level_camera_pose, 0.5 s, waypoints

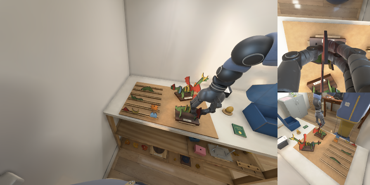R 350 443 347, -6 100 2, -95 -6 29, 2, tips 0 -12 176, 15 13 178, -15 13 178. Base. Camera 580, 0 64 77, 100 1 0
R588611337494600502405494529002t500500500i500500500m500500500 B500500500

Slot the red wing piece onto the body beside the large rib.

R588611337494600502405494529013t500492500i500505500m500505500
